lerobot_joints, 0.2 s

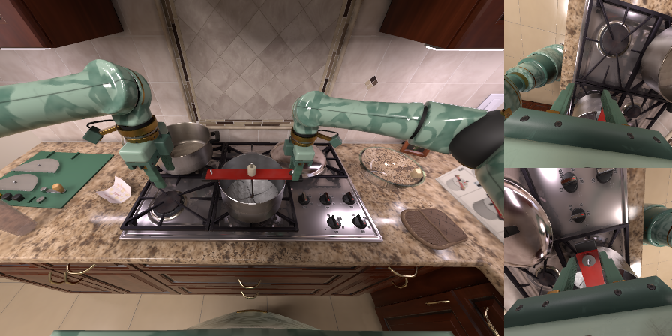R joints 95 29 -98 89 123 -100 1, 492 -137 201, 0 0 -100, -100 1 0, 44. L joints 103 52 -94 115 135 -112 9, 404 223 278, 0 0 -100, 100 -1 0, 51. Torso joints 465. Base. Head 0 45. Camera 112 0 595, 71 0 -71, 0 -100 0
{"right_j1.pos": 94.8, "right_j2.pos": 29.3, "right_j3.pos": -98.1, "right_j4.pos": 89.1, "right_j5.pos": 123.0, "right_j6.pos": -99.9, "right_j7.pos": 0.7, "right_grip.pos": 40, "left_j1.pos": 103.3, "left_j2.pos": 51.6, "left_j3.pos": -93.5, "left_j4.pos": 115.2, "left_j5.pos": 134.6, "left_j6.pos": -111.5, "left_j7.pos": 9.0, "left_grip.pos": 46, "t1.pos": 464.5, "forward.pos": 0.0, "left.pos": 0.0, "turn_left.pos": 0.0, "pan.pos": 0.1, "tilt.pos": 44.9}

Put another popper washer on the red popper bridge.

{"right_j1.pos": 95.2, "right_j2.pos": 29.4, "right_j3.pos": -98.1, "right_j4.pos": 89.4, "right_j5.pos": 123.3, "right_j6.pos": -100.1, "right_j7.pos": 0.9, "right_grip.pos": 40, "left_j1.pos": 103.3, "left_j2.pos": 51.7, "left_j3.pos": -93.5, "left_j4.pos": 115.2, "left_j5.pos": 134.6, "left_j6.pos": -111.5, "left_j7.pos": 9.0, "left_grip.pos": 46, "t1.pos": 464.5, "forward.pos": 0.0, "left.pos": 0.0, "turn_left.pos": 0.0, "pan.pos": 0.1, "tilt.pos": 44.9}
